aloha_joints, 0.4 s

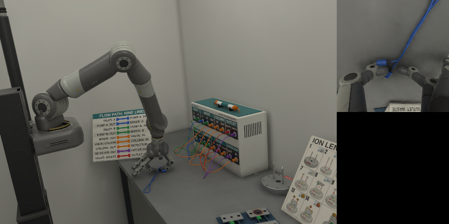R joints 35 59 32 115 -57 26 -137, 508 1 5, -2 19 -98, -96 28 7, 21, tips 0 -23 157, 30 125 157, 0 21 160, -30 125 157. Torso joints 961. Base. Camera 29 -1414 689, 36 90 -25, 91 -40 -11
[0.606, 1.034, 0.554, 2.004, -0.996, 0.447, -2.395, 0.14, 0.000, -0.023, 0.157, 0.030, 0.125, 0.157, 0.000, 0.021, 0.160, -0.030, 0.125, 0.157, 0.961, 0.000, 0.000, 0.000]

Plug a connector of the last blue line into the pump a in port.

[0.604, 1.034, 0.551, 2.007, -0.997, 0.442, -2.391, 0.07, 0.000, -0.019, 0.158, 0.030, 0.125, 0.157, 0.000, 0.016, 0.160, -0.030, 0.125, 0.157, 0.961, 0.000, 0.000, 0.000]
